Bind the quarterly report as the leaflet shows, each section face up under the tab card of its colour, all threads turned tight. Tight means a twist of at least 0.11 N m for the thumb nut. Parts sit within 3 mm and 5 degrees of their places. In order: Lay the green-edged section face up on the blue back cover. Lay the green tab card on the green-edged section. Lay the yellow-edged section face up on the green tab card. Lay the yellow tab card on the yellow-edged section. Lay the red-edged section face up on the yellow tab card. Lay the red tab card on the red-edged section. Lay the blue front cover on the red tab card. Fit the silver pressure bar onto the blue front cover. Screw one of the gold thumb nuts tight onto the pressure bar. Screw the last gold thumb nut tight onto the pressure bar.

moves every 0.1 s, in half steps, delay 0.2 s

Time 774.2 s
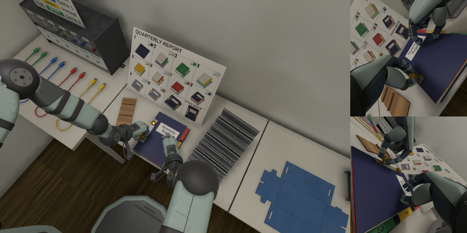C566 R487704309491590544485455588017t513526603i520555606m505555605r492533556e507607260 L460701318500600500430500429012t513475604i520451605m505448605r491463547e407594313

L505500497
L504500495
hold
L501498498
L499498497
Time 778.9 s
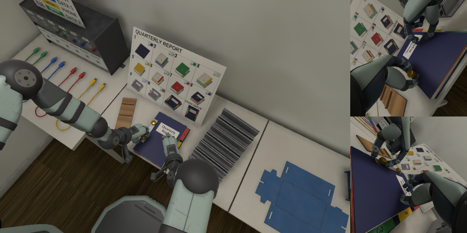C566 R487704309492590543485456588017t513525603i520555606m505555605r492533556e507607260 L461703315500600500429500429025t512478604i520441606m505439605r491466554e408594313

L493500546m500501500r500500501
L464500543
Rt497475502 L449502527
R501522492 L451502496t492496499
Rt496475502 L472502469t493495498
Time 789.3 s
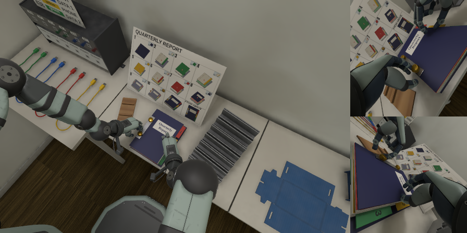C566 R486704309491590544485456588016t512526603i520555606m505555605r492533556e507607260 L452703323501600501428501431024t512478604i520440606m505443605r491466555e398594315

L536502512m501506499
Rt496474502 L516500541t501500500i500501500
L485500544i500499500m500501500
L460500537i500498500m500499500
L451500513t493494499m500499500
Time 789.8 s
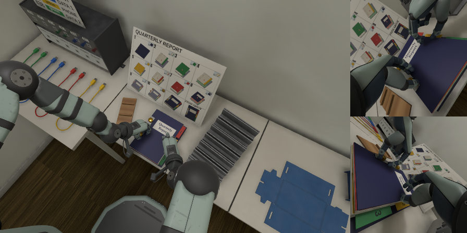C566 R487704309491590544485455588016t513526603i520555606m505555605r492533556e507607260 L461703321500600500427500431024t514481605i520445605m505444605r491466555e405595314

L462500483t493493498e469500504
R503522492 L491500459t498498499e491502501
L516500453e518504498
Rt497473501 L534502469t501501501i501506500e527506496
L533502496i500512499
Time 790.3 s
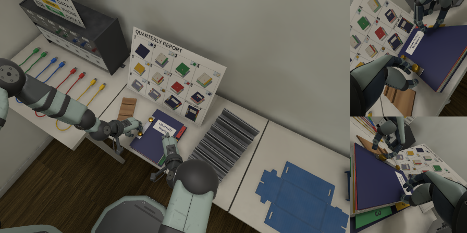C566 R486704309491590544485456588016t512526604i520555606m505555605r492533556e507607260 L452703322501600501428501431024t512477604i519438606m505443605r491466555e398594315

R501520496t497473501 L518502508i500509498m501504499
L498500512i500502499
L493500508i500498500m500501500
hold
hold
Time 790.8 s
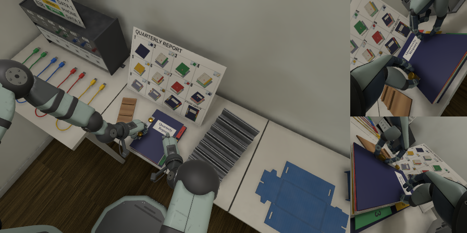C566 R487704309491590544485456588017t513526603i520555606m505555605r492533556e507607260 L457703321500600500427500431021t512478605i520446605m506443605r491466555e402595314

hold
Rt498475502 L502500501
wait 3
L503502503t500497500i500501500m500502500
L504502506t500494500i500504500m500505500
Lt500493499m500505500
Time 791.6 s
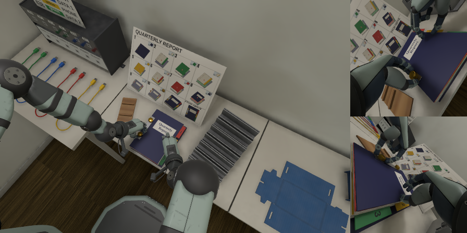C566 R487704309491590544485456588017t513526604i520555606m505555605r492533556e507607260 L456703321501600500427501431022t512478605i520443605m505443605r491466555e401595314

L502502501500504500500t500498499i500504500m500505500
Rt498475501 L502502501500526500500i500504500m500505500
L503502503500548500500i500504500m500505500
L501502503500558500500i500501500m500501500
L500502500500560500500t500487497i499504499m500503499
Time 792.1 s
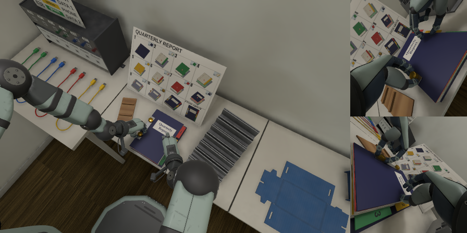C566 R487704309491590544485455588017t513526604i520555606m505555605r492533556e507607260 L457703322500600500422500438016t513478605i520448605m505450605r491466555e401595314

L501502498500560500500t501476492i498509496m499507496r500500498
L501500498501560498500t502470488i498514494m499510494
L500500500501560498500t503472488m499510494r500500498
L500500500500558500500i498515494m500511494r500500498
L500500500499558502500t503474489i497516494r500500498
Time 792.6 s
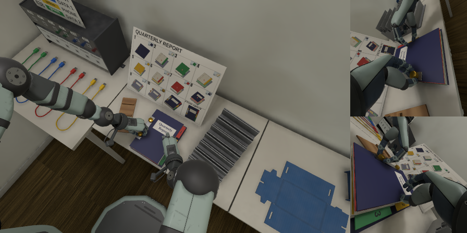C566 R487704309491590544485456588017t513526604i520555606m505555605r492533556e507607260 L457703322500600500401500490012t512475604i520448605m505452605r491466554e401594314

L501500498497554501500r500500498
L499500497498534499500
L499500497500512500500r500500498
Rt497475501
hold
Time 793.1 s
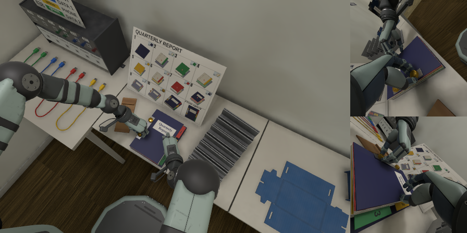C566 R487704309491590543485456588017t514526604i520555606m505555605r492533556e507607260 L457703322501600500407501538011t513474604i521448605m506452605r491466551e406596313

Lr500499498
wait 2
L498498499t502486496i498508498m499506498
Rt496475502 Lt500501500i500501500m500501500r500501501
L498498499i500499500m500499500
L498498499
L498498499t500500499i500500499m500500499
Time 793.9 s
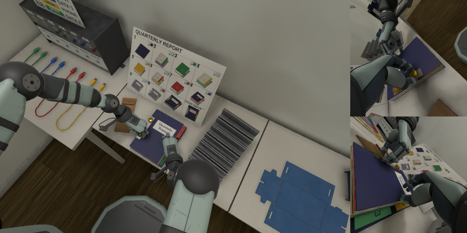C566 R487704309491590544485456588017t513526603i520555606m505555605r492533556e507607260 L457703322501600500408500539013t513475604i521447606m506451605r491465548e407596313

Lt500501500i500500499m500500499
Rt497475501 Lt500505500i500496499m500496499
Lt500504500i499496499m500493499r500500503
L501500498500494500500t500502500i499497500m499492499r500501505
L502500501500468500500i499500500m499496500e479498506
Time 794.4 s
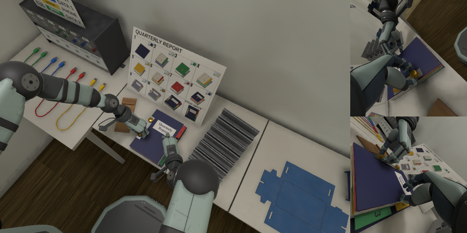C566 R487704309491590544485456588017t513526604i520555606m505555605r492533556e507607260 L457703322500600500408500538020t513478604i521443605m506447605r491466549e407596313

L502500501500440500500i499502501m499499501r500500504
L501500498500426500500m500501501
L501500498499424502500
L502498501499426502500m500501500
L502500501502426501500
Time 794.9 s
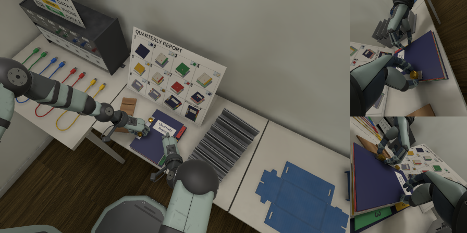C566 R487704309491590544485456588017t513525604i520555606m505555605r492533556e507607260 L457703322500600500400500493023t513479604i520443606m505442605r491466555e401594314

L502500501502426501500
L503500499500432500500e509510499
L502500501500458500500
Lt500499501
L502498501502498501500
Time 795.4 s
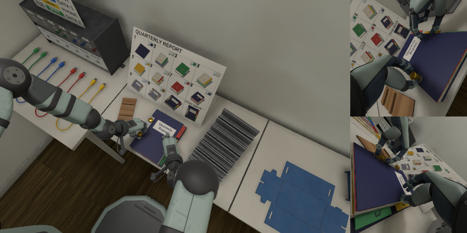C566 R487704309491590544485456588017t513526603i520555606m505555605r492533556e507607260 L457703322501600500426500433023t512479604i520443606m505443605r491466555e401594314

hold
hold
hold
L502504501t501498499i500505499m500503500
Rt498475501 L503506499i500506500m500505500
hold
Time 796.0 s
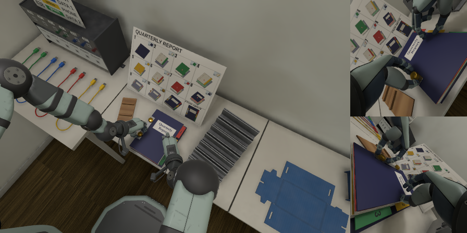C566 R487704309491590544485456588017t513526603i520555606m505555605r492533556e507607260 L457703322501600501428501431024t512480605i520443606m505443605r491466555e402595314

L503502499498504499500t501499500i500505500m500505500
L502502501498526499500i500506500m500505500
Rt498476502 L500504500500548500500i500506500m500505500
R501522492 L498504499500558500500i500500499m500505500
L499504497499560502500i500499499m500505500
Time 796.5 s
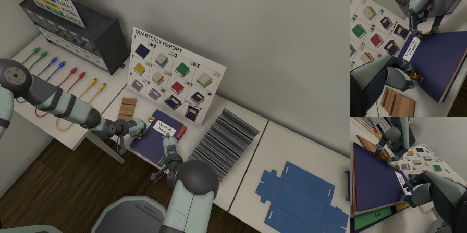C566 R487704309491590544485456588017t513525603i520555606m505555605r492533556e507607260 L457703322501600500419501441017t513480605i520451606m505450605r491466555e401594314

L499504497499562502500m500505500
L499502497500562500500t500492499i499506499m500501499
L497502497500560500500t501482495i498511497m500504497r500500498
Rt497476503 L497502497500560500500t502473490i497517493m499509494
L499502497500560500500t503472489i496519492m499511493r500500497
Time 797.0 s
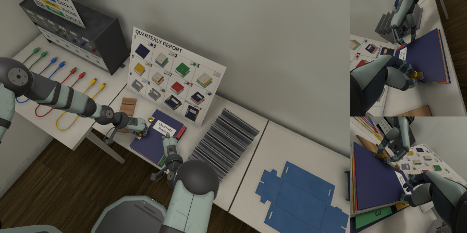C566 R487704309491590544485456588016t513526603i520555606m505555605r492533556e507607260 L457703322500600500400500495013t513478605i520449606m505455605r491466555e402594314

L497502497497556501500t505475490i496521491m499511494
L496502494497536501500i497522491m499507497r500500498
Rt497475501 L496502494i500524490m499504499r500500498
R499520496 Lt507480492i497523491m500505498r500500498
Rt497474501
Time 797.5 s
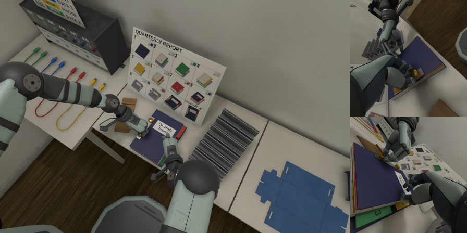C566 R487704309491590544485456588015t514527604i520555606m505555605r492533556e507607260 L458703322501600500408501538001t509470603i520449606m504463601r491466552e407596313

Lt510481492i495523489r500499498
Lt508479491i494518493r500499498
Rt496474501
hold
Lt508478491i493519493m501506497r500499499
